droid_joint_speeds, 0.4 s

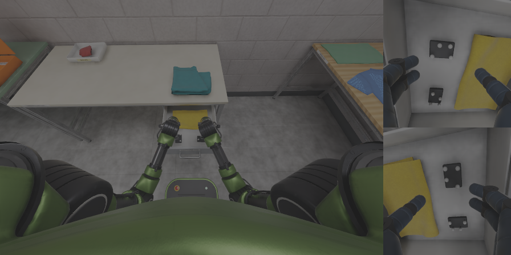R joints -25 -7 113 -22 -64 -150, 479 -84 770, 12 0 -99, -99 5 -12, 63, tips 0 -40 145, 12 39 147, -12 40 147. L joints -21 -8 114 -19 -63 -154, 481 110 769, 12 1 -99, 99 5 12, 80, tips 0 50 146, 12 -48 146, -12 -47 146. Torso joints 558. Base. Head 0 62. Camera 97 0 1545, 47 0 -88, 0 -100 0

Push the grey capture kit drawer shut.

[0.00, -0.04, 0.19, -0.02, -0.05, -0.04, 0.50, 0.000, 0.000, 0.000, 0.000, 0.000, 0.000, 0.000, 0.000, 0.000, 0.01, -0.04, 0.18, -0.02, -0.04, -0.03, 0.36, 0.000, 0.000, 0.000, 0.000, 0.000, 0.000, 0.000, 0.000, 0.000, 0.000, 0.000, 0.000, 0.000, 0.00, 0.00]
